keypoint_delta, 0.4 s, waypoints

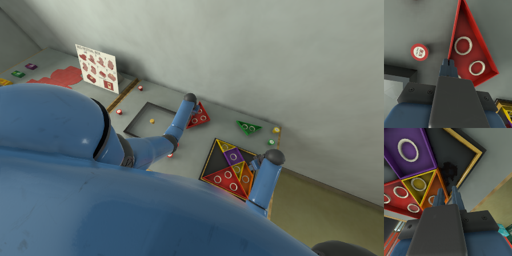R 369 786 173, 0 100 2, 97 0 25, 21. L 12 802 584, 10 97 24, 93 0 -38, 3. Base. Camera 850, 0 87 49, 100 0 0

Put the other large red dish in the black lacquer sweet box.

R526492584507499539508499501 L531480400496501500504501497 B500500500
